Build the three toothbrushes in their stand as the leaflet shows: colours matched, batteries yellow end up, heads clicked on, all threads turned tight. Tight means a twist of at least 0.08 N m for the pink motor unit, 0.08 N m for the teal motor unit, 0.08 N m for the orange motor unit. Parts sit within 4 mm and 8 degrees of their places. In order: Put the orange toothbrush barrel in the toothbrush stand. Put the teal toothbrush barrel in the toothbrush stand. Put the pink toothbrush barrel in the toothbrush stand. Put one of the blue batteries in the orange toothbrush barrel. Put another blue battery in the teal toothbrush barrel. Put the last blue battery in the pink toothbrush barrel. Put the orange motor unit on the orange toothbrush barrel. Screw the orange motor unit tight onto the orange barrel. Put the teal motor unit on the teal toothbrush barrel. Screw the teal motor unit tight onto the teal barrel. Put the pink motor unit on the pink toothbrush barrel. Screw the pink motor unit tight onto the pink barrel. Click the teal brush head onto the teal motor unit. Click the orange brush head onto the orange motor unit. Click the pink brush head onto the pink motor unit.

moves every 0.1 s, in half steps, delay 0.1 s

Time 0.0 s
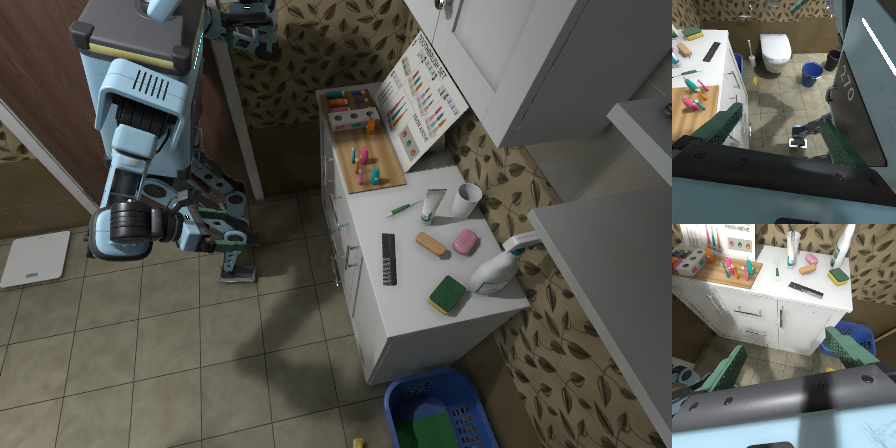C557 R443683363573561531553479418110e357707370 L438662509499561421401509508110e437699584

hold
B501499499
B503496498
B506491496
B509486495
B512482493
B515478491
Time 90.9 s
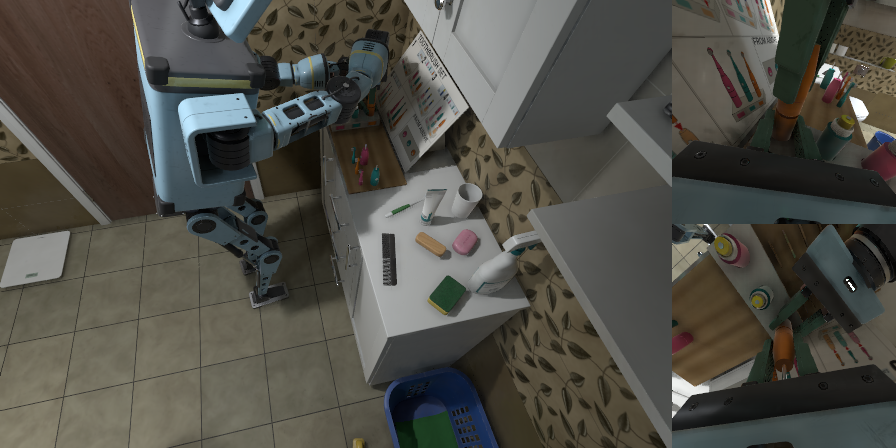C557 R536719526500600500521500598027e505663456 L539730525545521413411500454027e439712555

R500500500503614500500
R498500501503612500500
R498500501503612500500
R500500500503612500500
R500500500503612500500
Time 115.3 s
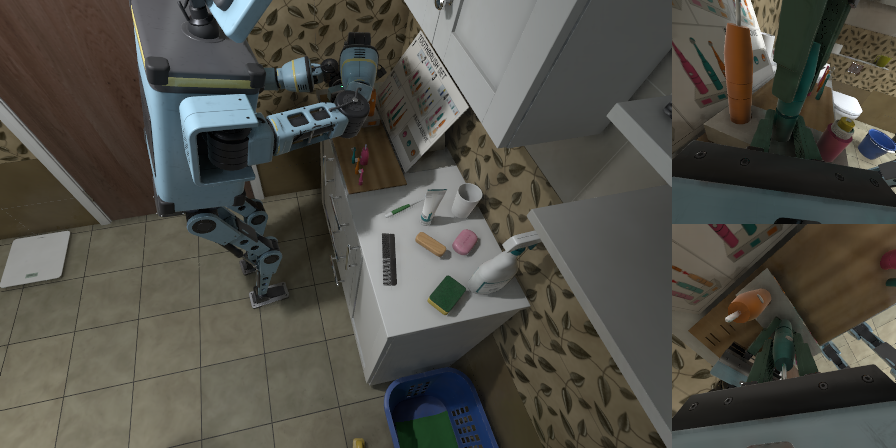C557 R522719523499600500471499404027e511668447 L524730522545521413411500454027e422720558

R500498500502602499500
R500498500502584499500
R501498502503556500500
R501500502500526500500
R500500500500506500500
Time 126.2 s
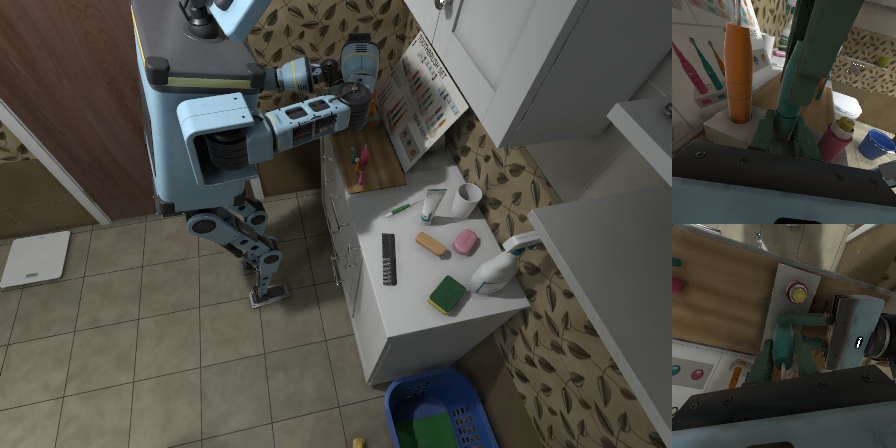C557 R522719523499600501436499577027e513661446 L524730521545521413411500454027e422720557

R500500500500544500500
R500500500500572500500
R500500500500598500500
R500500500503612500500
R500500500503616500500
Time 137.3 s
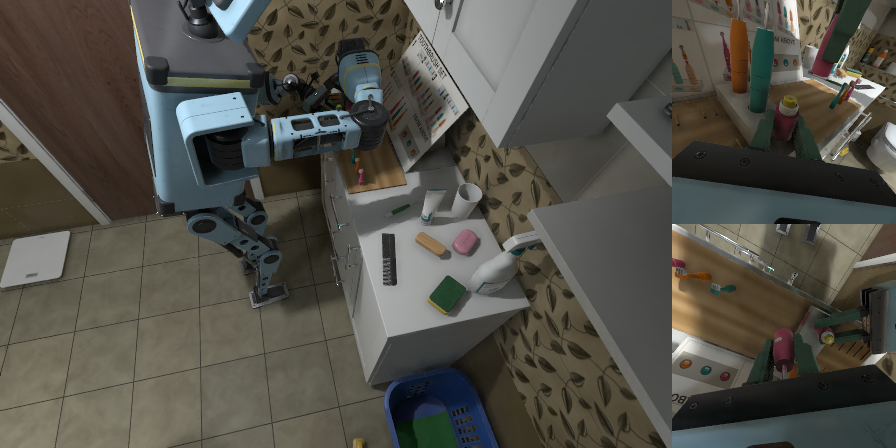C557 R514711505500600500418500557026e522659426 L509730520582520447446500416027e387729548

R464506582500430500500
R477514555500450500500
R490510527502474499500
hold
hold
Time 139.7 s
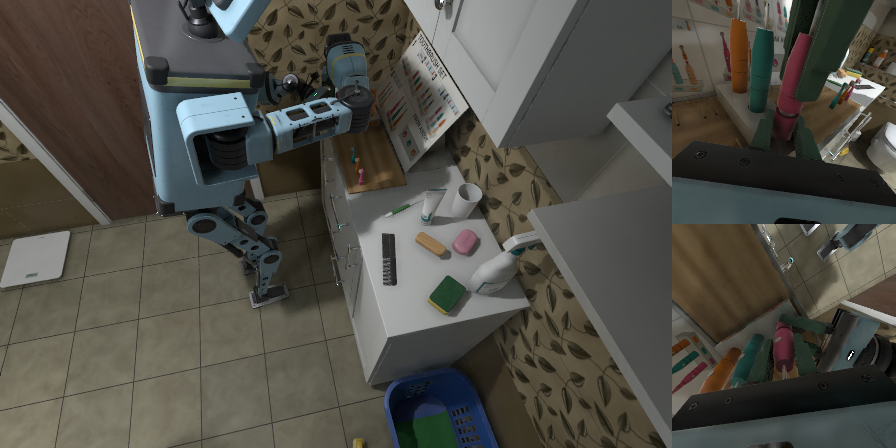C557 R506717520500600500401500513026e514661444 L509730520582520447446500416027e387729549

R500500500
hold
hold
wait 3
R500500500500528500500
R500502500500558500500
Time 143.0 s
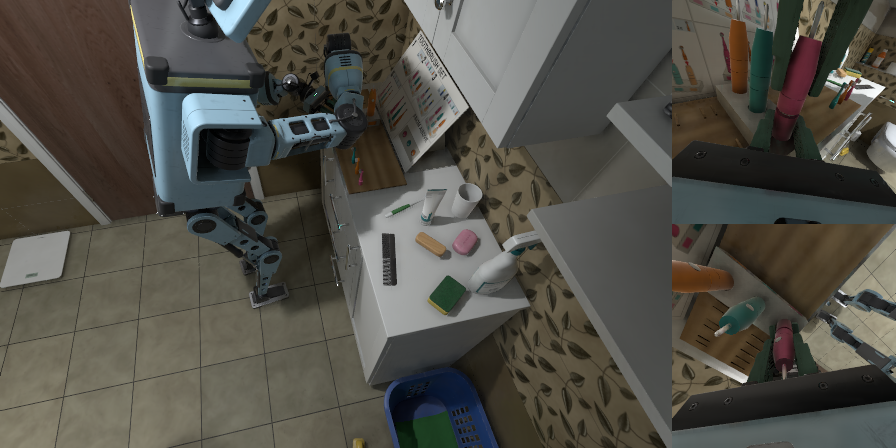C557 R507718520500600499446500416026e510677445 L509730520582520447446500416027e387729549

R498498504503572500500
R498498504503540500500
R498500504504514499500
hold
hold
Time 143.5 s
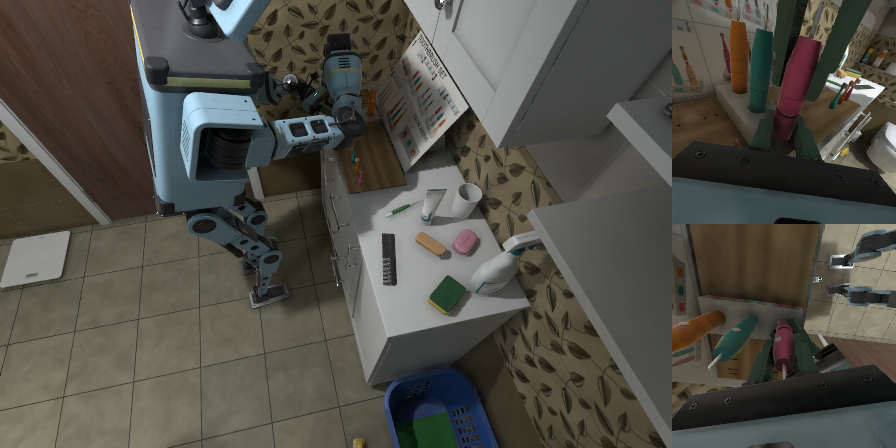C557 R506718520500600499414500448026e508679445 L509730520583520447446501416027e387729549

R498498504503498500510
R498498504503498500509
hold
hold
hold
hold
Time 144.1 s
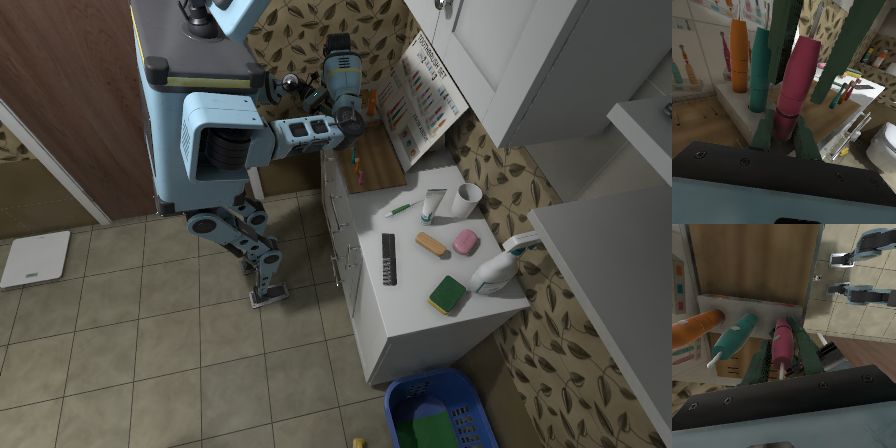C557 R506718520500600500415500448035e508679445 L509730520582520447446500416027e387729549

R503502500500496500500
R503500500499472498500
R500500500499440498500
R500500500499412498500e515470494
R500502500497394500500
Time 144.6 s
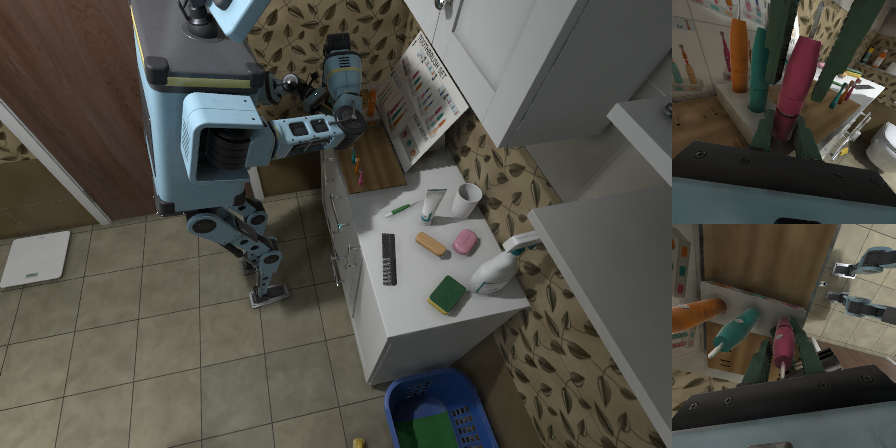C557 R506718520501600500428501430035e509678445 L509730520582520447446500416027e387729549

R502500499497386500500
R500500500497384500500
R500500500499382498500
R500500500499382498500
R500500500497384500500
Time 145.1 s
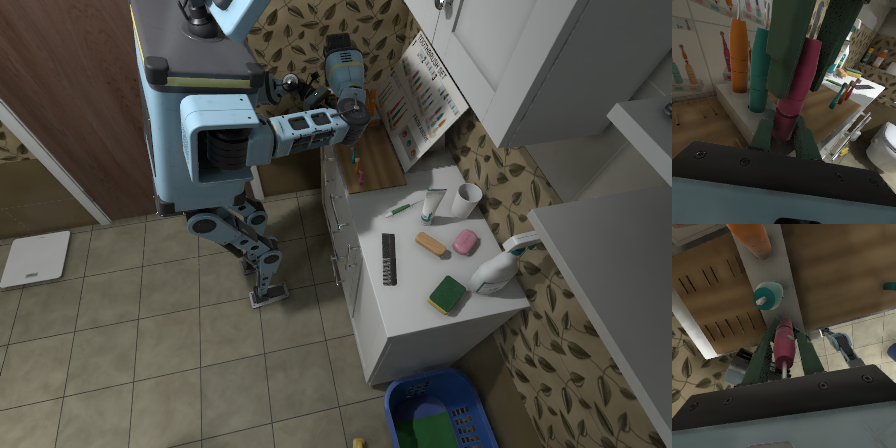C557 R506718520501600500525500403035e512671444 L509730520582520447446500416027e387729549

R500500500497384500500
R500500500499382498500
R500500500499384498500
R500500500497384500500
R500500500497384500500
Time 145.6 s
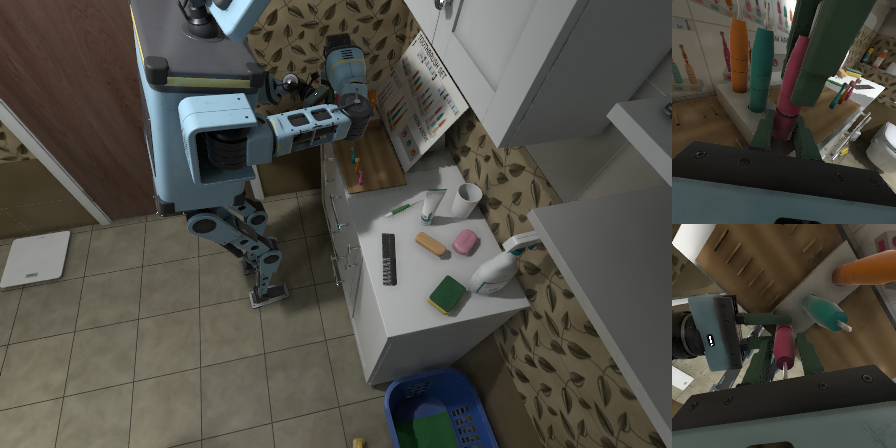C557 R506718520500600501597500478035e513667443 L509730520582520447446500416027e387729549

R500500500499384498500
R502502499499384498500
R502500499497384500500
R500500500497384500500e501496502
R500500500499382498500
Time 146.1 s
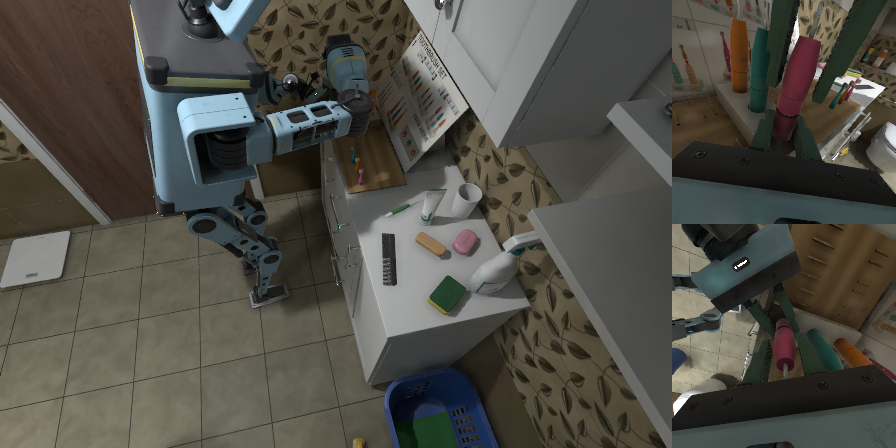C557 R506718520500600501565500576035e514663443 L509730520582520447446500416027e387729549

R500500500499386498500
R500498500499404498500
R500500500497426500489
R500500500497458500500
R501500502500486500500
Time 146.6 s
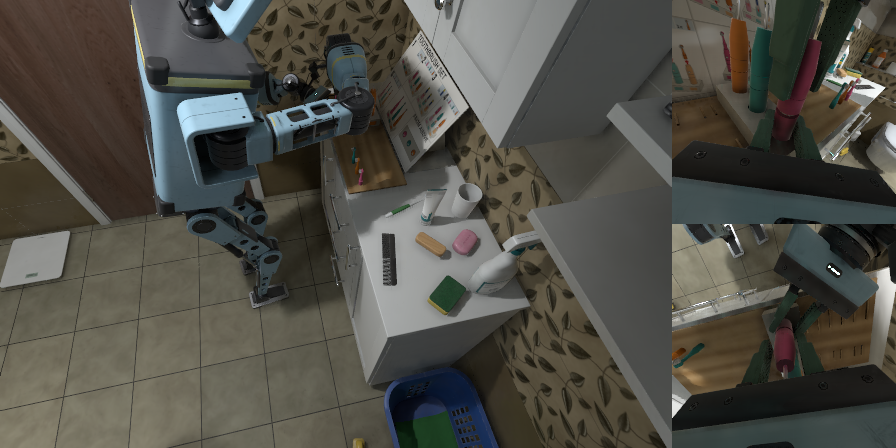C557 R506718520500600500476500597032e514662443 L509730520582520447446500416027e387729549

R500500500
R500500500500504500496
R500500500500528500500
R500500500500554500500
R500500500501580502500
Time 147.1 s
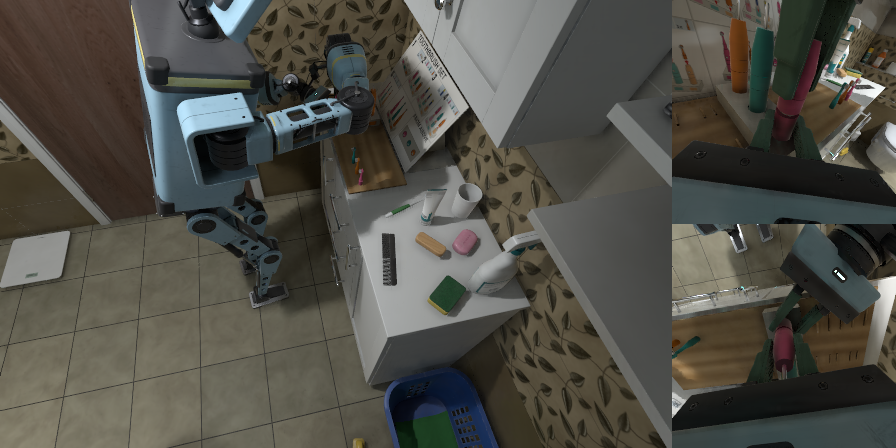C557 R506718520500600500478500598027e514662444 L509730520582520447446500416027e387729549

R500500500503600500500
R500500500503608500500
R500500500503608500500
R500500500504608502500
R500500500504608502500
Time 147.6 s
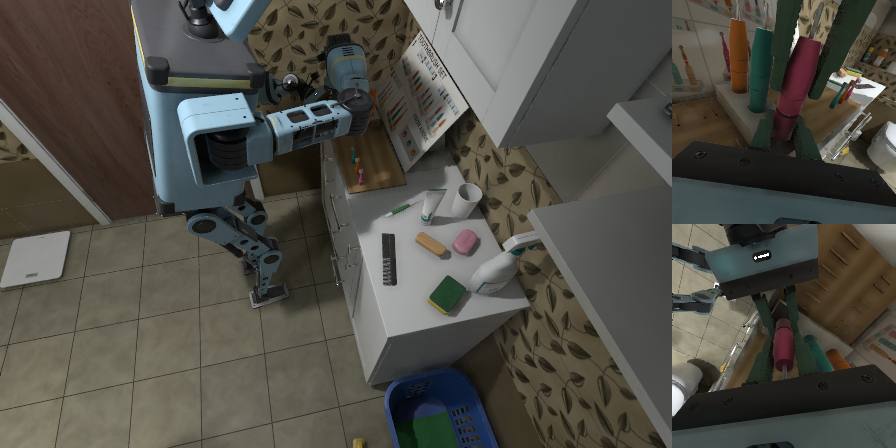C557 R506718520500600500563500578027e514663444 L509730520582520447446501416027e387729549

R500500500501608502500
R500500500501608502500
R500500500503608500500
R500500500503608500500e494518499
R500500500501608502500
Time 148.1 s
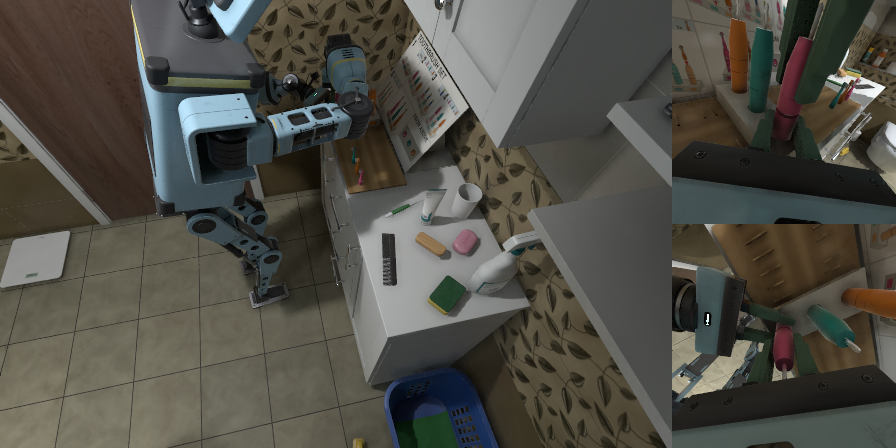C557 R506718520500600501599500488027e514666443 L509730520582520447446500416027e387729549

R500500500501608502500
R497500500501608502500
R497500500501610502500
R497500500503608500500
R498498501504608502500
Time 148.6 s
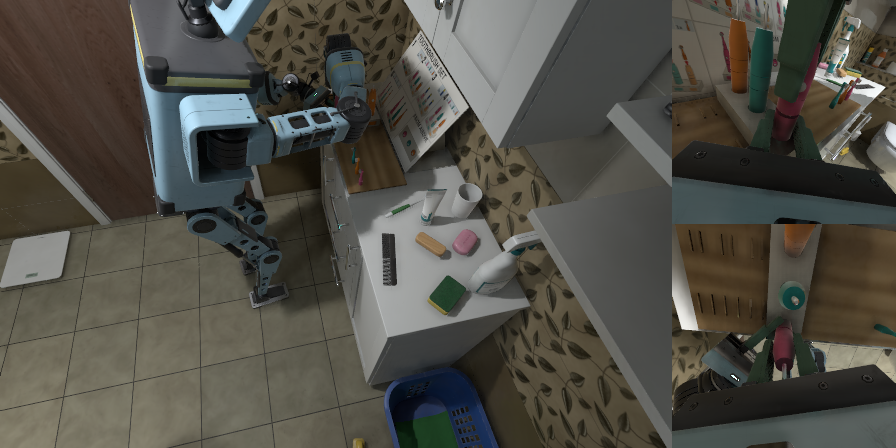C557 R507718520501600500542500409027e512670444 L509730520582520447446500416027e387729549

R498498501504608502500
R498500501502610503500
R498500501502608503500
R498498501504604502500
R498498501503590500500
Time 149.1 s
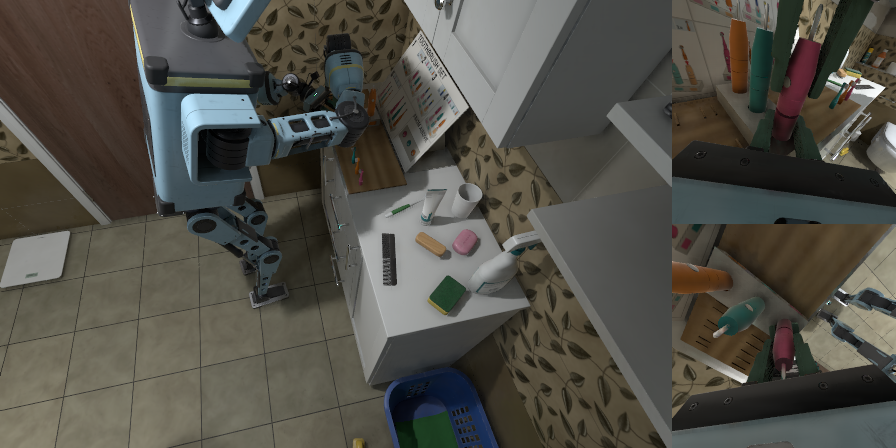C557 R507718520500600500445500417027e510675444 L509730520582520447446500416027e387729549

R498498501503570500500
R498500501503540500500
hold
hold
R500498503500500500510
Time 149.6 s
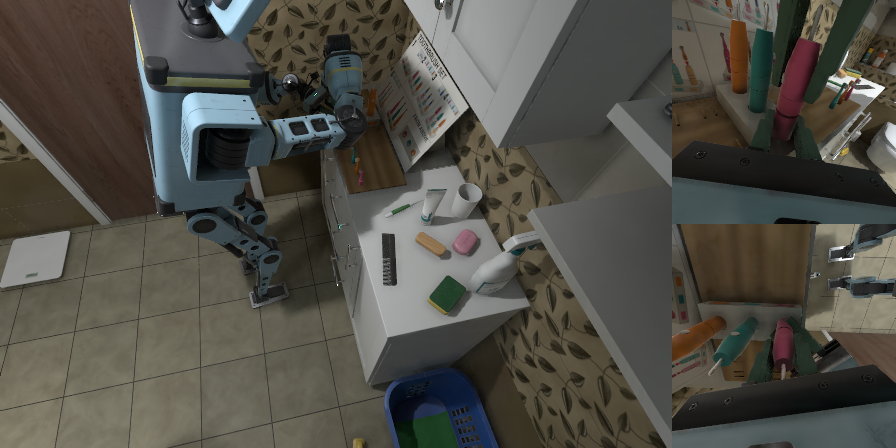C557 R506718520500600500410500456027e509677444 L509730520582520447446500416027e387729548

R500498503500500500508
hold
hold
R502502499500494500500
R500502500500472500500
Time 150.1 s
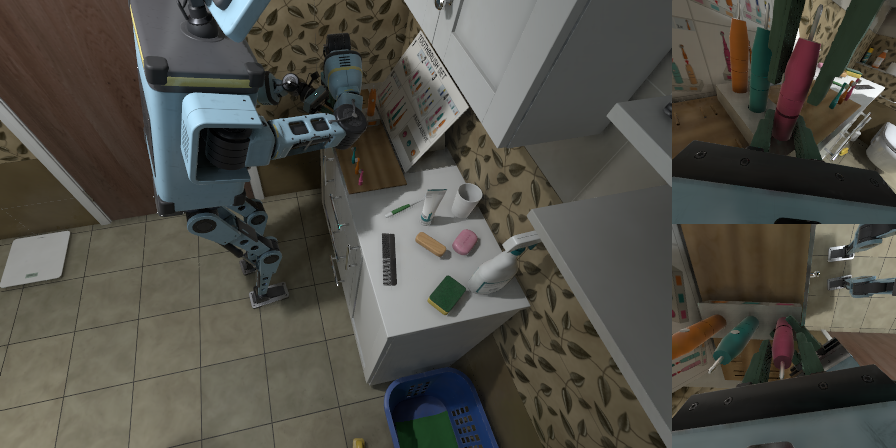C557 R506718520500600500410500456035e509677445 L509730520582520447446500416027e387729548

R500500500499444498500
R500500500499418498500
R500500500497400500500
R502500499497392500500
R502500499499390498500
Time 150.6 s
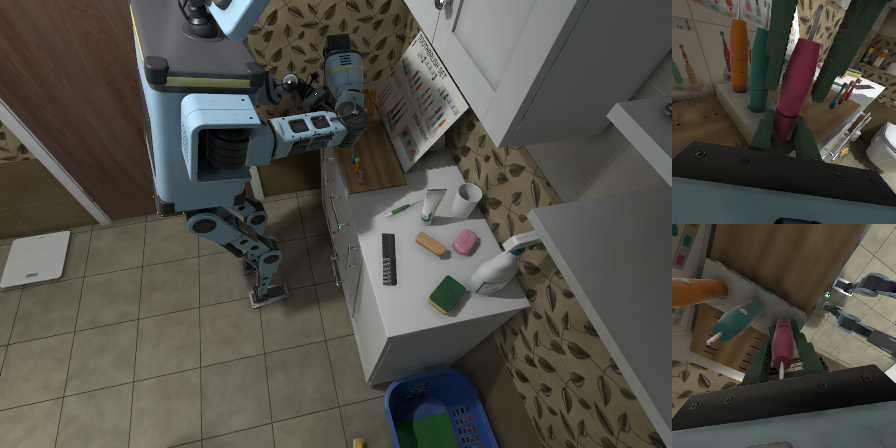C557 R506718520500600500449500414035e511674444 L509730520582520447446500416027e387729548

R502500499499390498500
R500500500499390498500
R500500500497390500500
R500500500497390500500e503492500
R500500500499388498500
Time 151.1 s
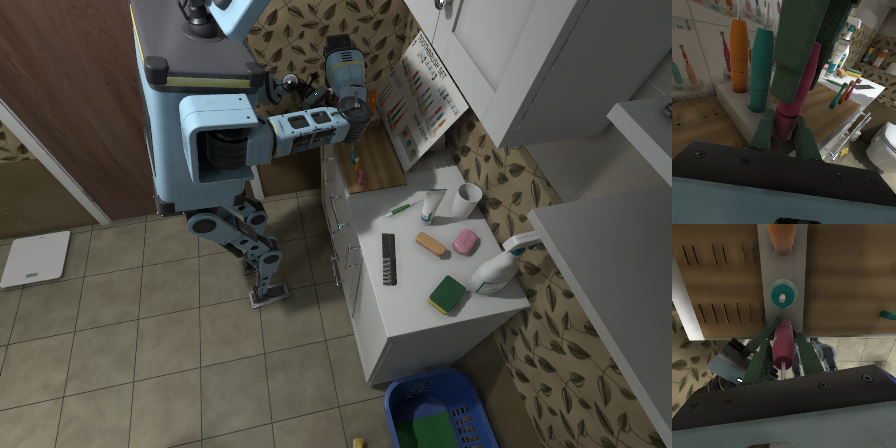C557 R506718520500600501548500412035e513669443 L509730520582520447446500416027e387729548

R500502500499388498500
R501500502499390498500
R500500500497390500500
R500500500497390500500
R500500500499390498500
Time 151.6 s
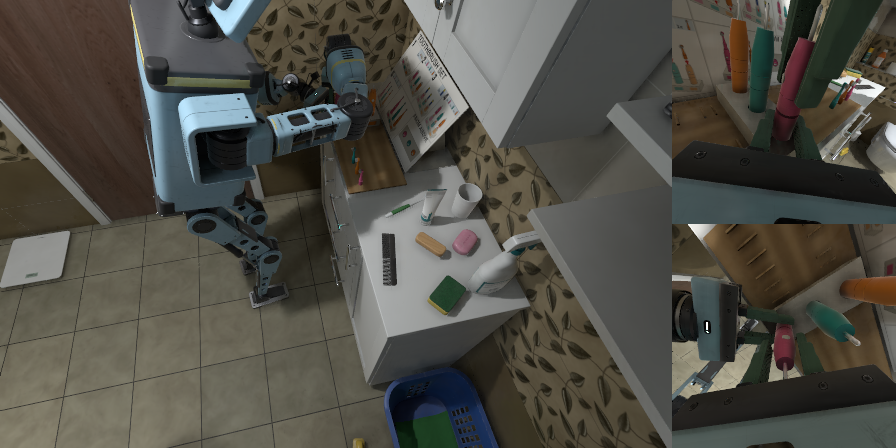C557 R506718520500600501600500497035e513666443 L509730520582520447446500416027e387729549

R500500500499390498500
R500500500499390498500
R500500500497390500500
R502500499497390500500
R500500500499388498500
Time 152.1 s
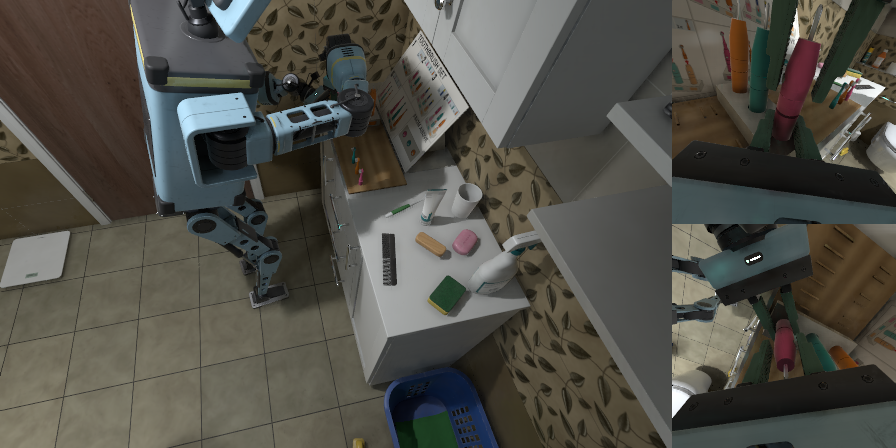C557 R506718520500600501554500584035e514663443 L509730520582520447446500416027e387729549

R500500500499388498500
R500500500497390500500
R500500500497394500500
R500500500499408498500
R500500500499428498489
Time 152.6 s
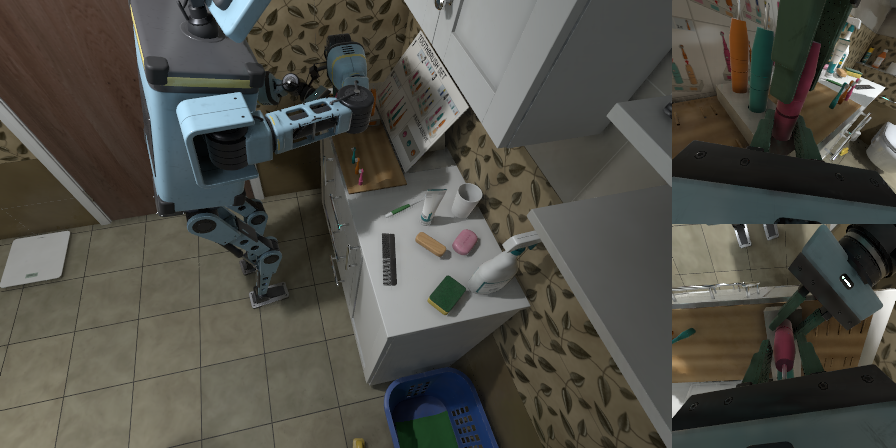C557 R506718520500600500455500589035e514661444 L509730520582520447446500416027e387729549

R502500499500460500500
R500500500500486500500
hold
R500500500500506500500
R500500500500528500496e498510501
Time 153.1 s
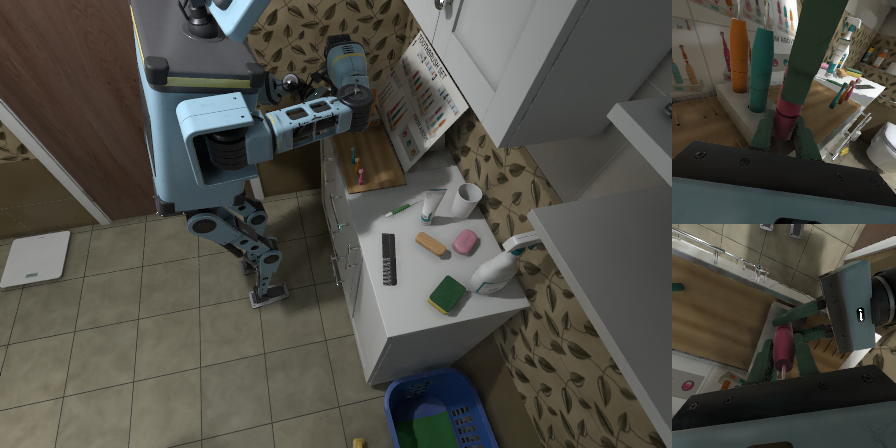C557 R506718520500600500428500569027e514660443 L509730520582520447446500416027e387729548

R500500500501554502500
R500500500501580502500
R500500500501598502500
R500500500501606502500
R500500500503608500500
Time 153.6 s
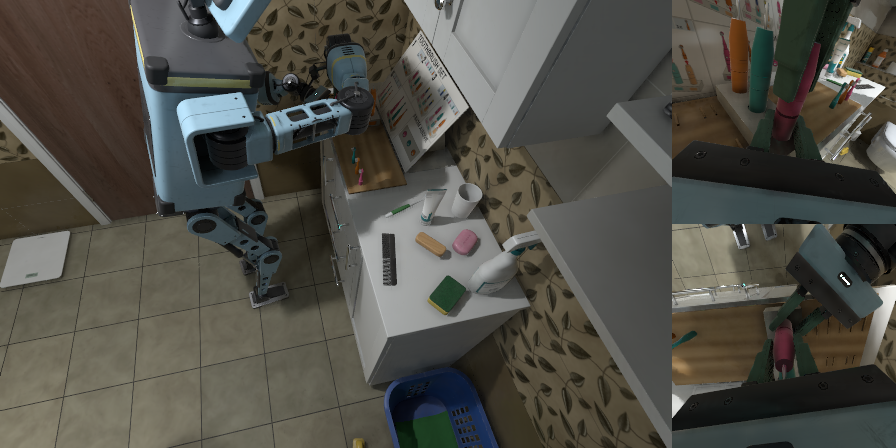C557 R506718520500600500477500597027e514662444 L509730520582521447446500416027e387729549

R500500500503610500500
R500500500503608500500
R500500500503608500500
R500500500503608500500
R500500500503608500500
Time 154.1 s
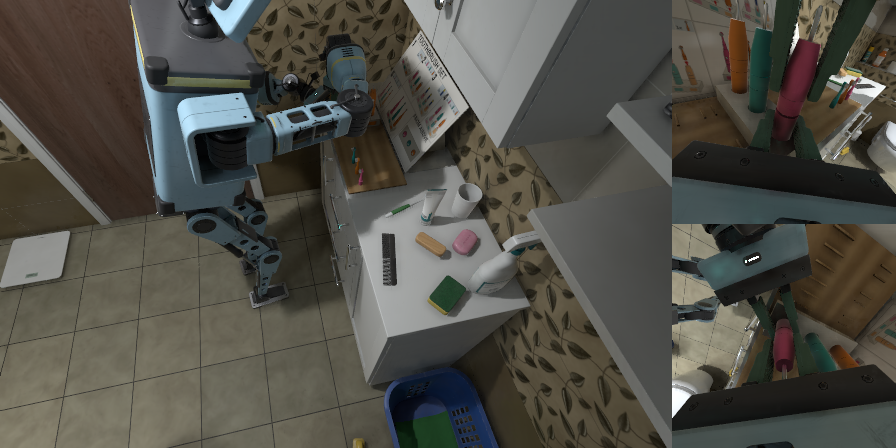C557 R506718520500600500570500571027e514664444 L509730520582520447446501416027e387729549

R500500500503608500500
R500500500503608500500
R500500500503608500500
R500500500503608500500
R499500498501608502500
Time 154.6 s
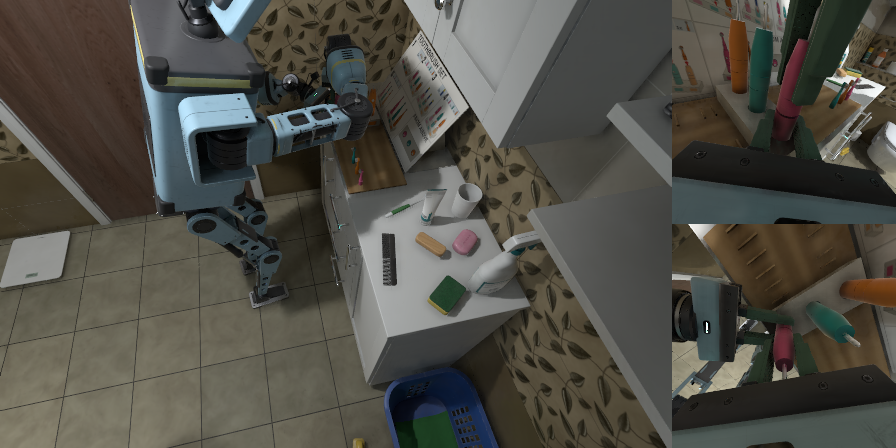C557 R506719520500600501598500478027e513667443 L509730520582520447446501416027e387729549

R499498498501608502500
R497498500501608502500
R498498501501608502500
R498500501503608500500
R498500501504608502500
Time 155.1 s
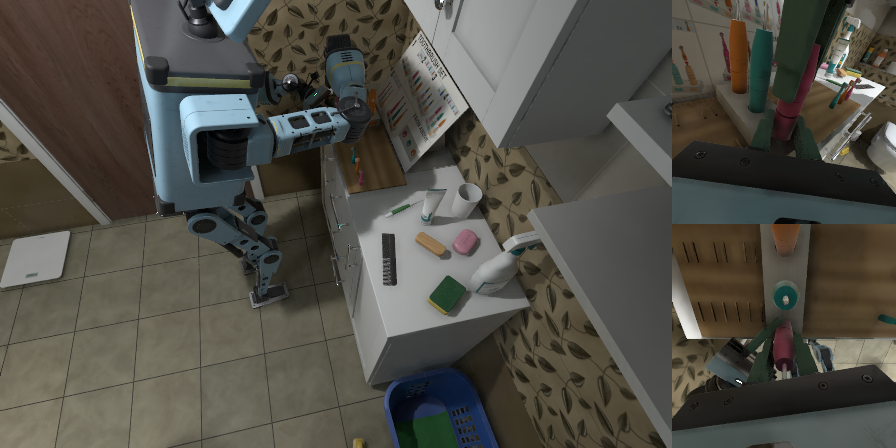C557 R507719520501600500533500405027e512670444 L509730520582520447446501416027e387729549

R497498500504606502500
R498498501502590503500
R498498501501570502500
R498498501501540502500
hold
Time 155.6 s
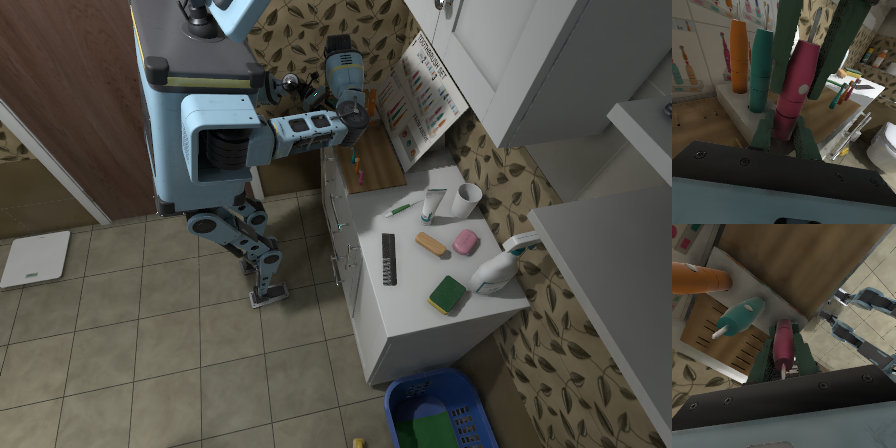C557 R507719520501600500448500414027e511674444 L509730520582520447446500416027e387729549

hold
R498500501502498499510
R498500501502498499508
R500500500500500500500
hold
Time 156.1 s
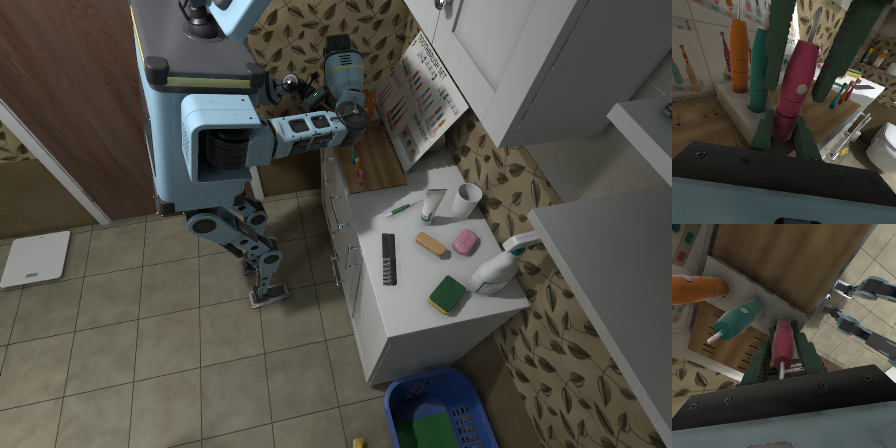C557 R506719520501600500444501417036e511674444 L509730520582520447446500416027e387729548

R500500500500494500500
R500500500500470500500
R500500500500442500500
R500500500497412500500
R502500499496392498500
